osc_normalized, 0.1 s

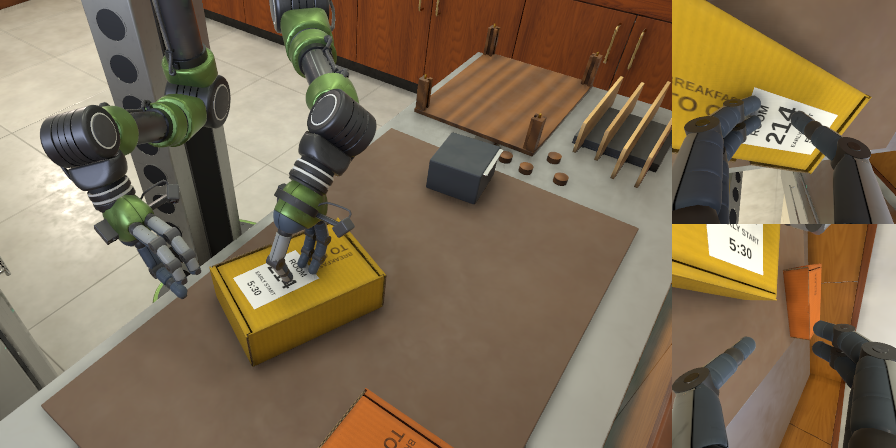R 255 -550 159, 82 -33 -47, 43 -18 88, 59, tips 0 -39 146, 12 37 147, -12 37 146. L 384 -448 119, -7 -20 -98, -34 -92 21, 31, tips 0 16 146, 12 -32 151, -12 -32 151. Base. Camera 623 -950 733, -24 69 -68, 95 32 0

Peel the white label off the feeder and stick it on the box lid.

[0.009, -0.083, 0.019, 0.004, 0.001, -0.043, 0.06, 0.000, 0.000, 0.000, 0.000, 0.000, 0.000, 0.000, 0.000, 0.000, -0.063, -0.044, -0.007, -0.051, 0.022, -0.015, 0.44, 0.000, 0.000, 0.000, 0.000, 0.020, 0.000, 0.000, 0.025, -0.003, 0.000, 0.000, 0.000]
